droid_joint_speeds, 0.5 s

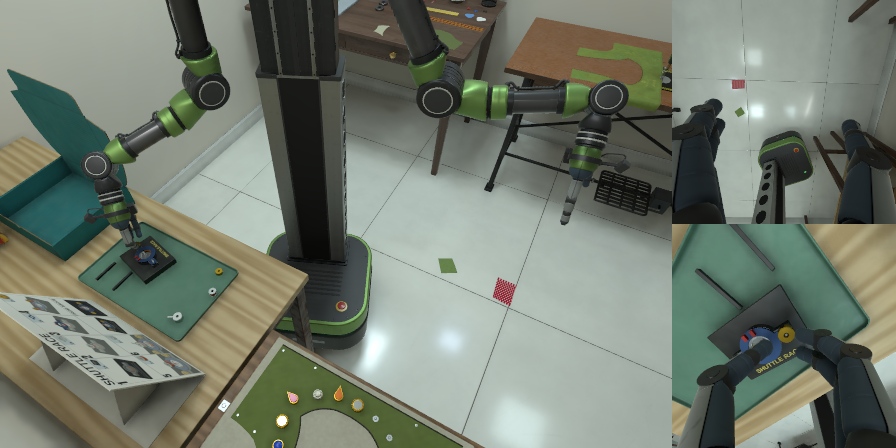R joints 52 -7 82 42 -71 88, 338 -434 74, 1 0 -100, -89 -45 0, 24, tips 0 -21 146, 12 21 146, -12 20 147. L joints 80 20 81 42 -102 79, 247 722 266, 7 15 -99, 89 -45 0, 126, tips 0 75 145, 12 -74 147, -12 -74 147. Torso joints 836. Base. Camera 1026 268 1022, -64 -10 -76, -13 99 -3

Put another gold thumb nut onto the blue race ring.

[-0.30, -0.21, 0.09, 0.19, -0.32, -1.02, 0.80, 0.000, 0.000, 0.000, 0.000, 0.000, 0.000, 0.000, 0.000, 0.000, 0.00, 0.00, 0.00, 0.00, 0.00, 0.00, 0.00, 0.000, 0.000, 0.000, 0.000, 0.000, 0.000, 0.000, 0.000, 0.000, 0.000, 0.000, 0.000, 0.000]
